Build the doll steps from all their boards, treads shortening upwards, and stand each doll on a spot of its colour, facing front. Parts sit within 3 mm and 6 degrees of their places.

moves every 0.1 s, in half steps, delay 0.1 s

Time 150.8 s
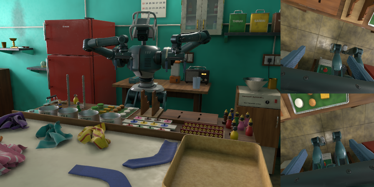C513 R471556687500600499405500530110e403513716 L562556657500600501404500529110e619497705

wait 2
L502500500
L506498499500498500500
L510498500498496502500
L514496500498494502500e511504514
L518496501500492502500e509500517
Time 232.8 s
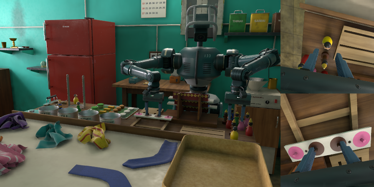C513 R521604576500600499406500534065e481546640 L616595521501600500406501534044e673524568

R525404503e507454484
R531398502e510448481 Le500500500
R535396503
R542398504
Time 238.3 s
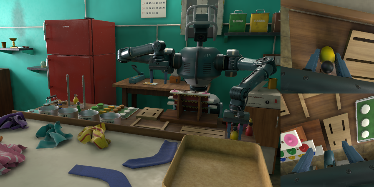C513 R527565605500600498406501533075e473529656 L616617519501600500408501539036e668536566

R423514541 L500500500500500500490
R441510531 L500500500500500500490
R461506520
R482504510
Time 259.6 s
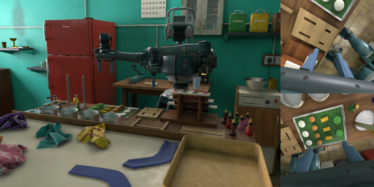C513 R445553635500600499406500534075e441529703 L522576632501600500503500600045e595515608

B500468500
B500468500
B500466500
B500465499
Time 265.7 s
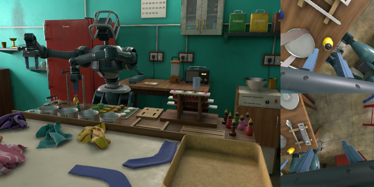C513 R305553685500600499406500534075e300530754 L383598682501600500501500600045e452525656

L496570501
L498568500
L500558500e492526502
L500544500
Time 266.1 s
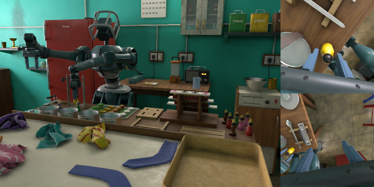C513 R305553685500600499406500534075e300530754 L382612682501600500500500600045e449533656

L500528500
L500512500
hold
L500500500
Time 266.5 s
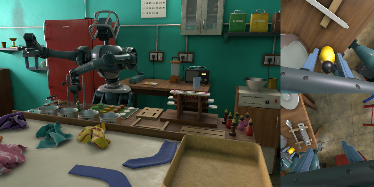C513 R305553685500600499406500534075e300530754 L382617682501600500500500600045e448536657

L500500500
L500500500502500500460
L500500500502500500460
L500500500500500500460
L500500500500500500463
hold
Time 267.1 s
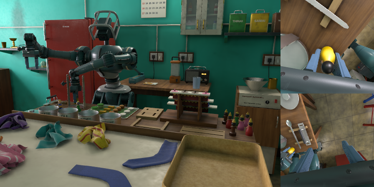C513 R305553685500600499406500534075e300530754 L382617682501600500500500600035e448536657

hold
L500488500
L500472500
L500452498
L502436498
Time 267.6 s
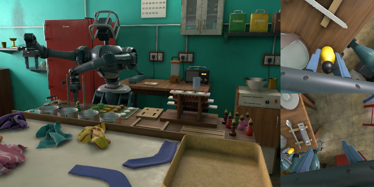C513 R305553685500600499406500534075e300530754 L382614682501600500500500600035e449535656

L503418497e514450499
L504404499
L503394497500498500500
L507394494
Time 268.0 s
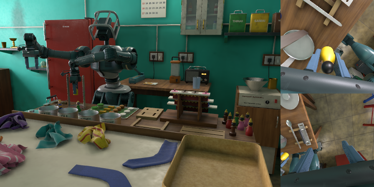C513 R305553685500600499406500534075e300529754 L383597681500600500500500600035e452525656

L514394489500498500500e524446505
L520400479500496500500e531448503
L537410463500492500500e547456498
L552426450500488498500
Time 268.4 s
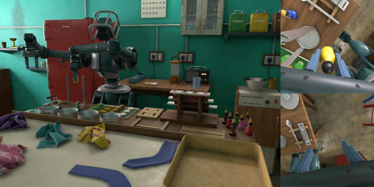C513 R304553685500600499406500534075e300530754 L386573679500600500498500600035e458513657

L563438443500486500500
L568446438500486500500
L574456437500484498500
L579468433500482498500e581492496
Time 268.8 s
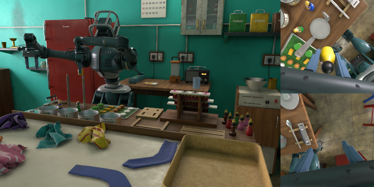C513 R305553685500600499406500534075e300530754 L399559666500600500488500599035e473508655

L582486435500482500500e584500498
L586498434500482500500e584510498
L588506435500482498500e582516502
L589512439500482498500e579518507
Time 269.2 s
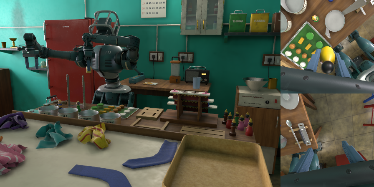C513 R305553685500600499406500534075e300529754 L417554652500600500474500597035e492509654

L589512441500482498500e580520511
L592512443500482500500e575520514
L593512447500482500500
L593512449498482500500
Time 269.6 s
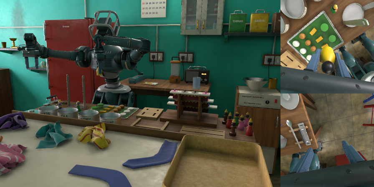C513 R305553685500600499406500534075e300529754 L437557639500600501461499592035e510513656

L596512450498482498500
L596512454500482498500
L599512456500482500500e558516532
L598512460500482500500
